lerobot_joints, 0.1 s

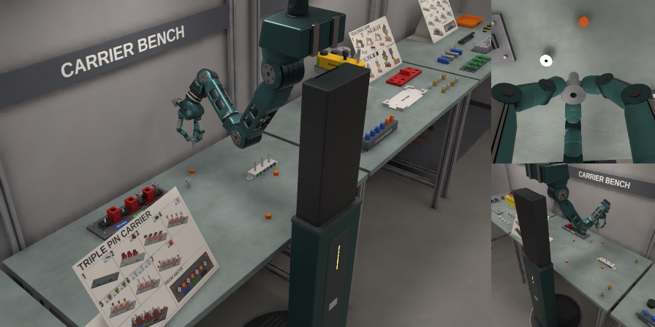R joints 9 26 102 38 -107 130, 518 -3 196, -1 -1 -100, -50 -86 1, 21, tips 0 -18 152, 16 9 152, -16 9 152. Torso joints 831. Base. Camera -882 1165 1174, 59 -62 -52, -73 -69 -1
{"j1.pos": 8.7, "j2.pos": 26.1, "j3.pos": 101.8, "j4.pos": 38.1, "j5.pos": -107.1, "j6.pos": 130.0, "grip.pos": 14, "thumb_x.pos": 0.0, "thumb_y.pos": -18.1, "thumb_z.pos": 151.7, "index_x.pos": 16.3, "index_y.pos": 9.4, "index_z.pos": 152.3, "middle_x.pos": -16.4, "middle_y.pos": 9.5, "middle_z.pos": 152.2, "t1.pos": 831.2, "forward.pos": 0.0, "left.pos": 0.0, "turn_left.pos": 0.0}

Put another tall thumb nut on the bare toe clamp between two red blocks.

{"j1.pos": 1.0, "j2.pos": 29.2, "j3.pos": 96.2, "j4.pos": 39.4, "j5.pos": -106.5, "j6.pos": 126.5, "grip.pos": 4, "thumb_x.pos": 0.0, "thumb_y.pos": -6.7, "thumb_z.pos": 146.1, "index_x.pos": -0.7, "index_y.pos": -0.5, "index_z.pos": 142.5, "middle_x.pos": 0.5, "middle_y.pos": 0.1, "middle_z.pos": 143.0, "t1.pos": 831.2, "forward.pos": -0.1, "left.pos": 0.0, "turn_left.pos": 0.0}
